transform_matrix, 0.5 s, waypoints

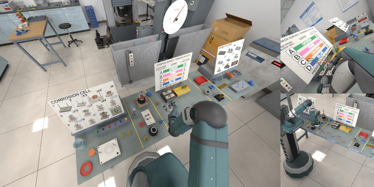R 336 493 152, -9 95 -29, 100 10 1, 13, tips 17 27 107, 17 67 108, 6 44 74. Base. Head 65 55. Camera -30 239 848, 24 52 -82, 91 -42 0
matrix: -0.039 0.995 -0.088 0.336 0.288 0.095 0.953 0.493 0.957 0.012 -0.291 0.152; gripper: 0.013; thumb: 0.017 0.027 0.107; index: 0.017 0.067 0.108; middle: 0.006 0.044 0.074
base: 0.000 0.000 0.000
head: 1.135 0.960

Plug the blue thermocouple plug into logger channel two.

matrix: -0.038 0.995 -0.087 0.336 0.288 0.095 0.953 0.493 0.957 0.011 -0.291 0.152; thumb: 0.018 0.027 0.107; index: 0.017 0.066 0.108; middle: 0.006 0.044 0.075
base: -0.073 0.000 0.001
